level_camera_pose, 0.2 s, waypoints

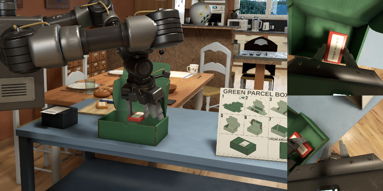R 58 375 1343, 33 91 26, 62 0 -78, 26. L -14 407 1478, 8 97 24, 94 1 -35, 55. Base. Camera 1314, 0 22 98, 100 -2 0
R515594586533591526562500422026 L497602619508597524594501465055 B500500500

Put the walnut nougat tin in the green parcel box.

L507621620509597524594500465040 B501500500
